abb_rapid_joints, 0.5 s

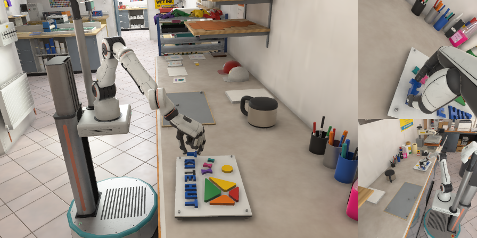R joints 59 34 84 28 49 -85, 509 -536 78, 0 0 -100, 97 -23 1, 24, tips 21 35 177, 21 97 178, 9 64 89, -14 60 80, -31 59 73. Torso joints 530. Base. Camera 378 -1636 764, 6 90 -43, 100 -9 -4
MoveAbsJ [59.2,33.5,83.9,27.6,49.1,-84.8], vmax, fine, tool0;
g_MoveTo 24.1;
Set_thumb [20.7,34.9,176.9];
Set_index [21.0,96.7,178.3];
Set_middle [9.0,63.9,89.0];
Set_ring [-14.4,60.4,79.6];
Set_little [-31.1,59.0,72.6];
Set_torso [530.1];
Set_base [0.0,0.0,0.0];

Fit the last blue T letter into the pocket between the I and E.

MoveAbsJ [65.1,48.9,60.6,21.3,65.2,-94.9], vmax, fine, tool0;
g_MoveTo 8.9;
Set_thumb [21.2,46.0,174.9];
Set_index [22.4,85.8,176.2];
Set_middle [9.0,64.0,89.0];
Set_ring [-14.8,60.9,79.2];
Set_little [-30.5,58.9,72.7];
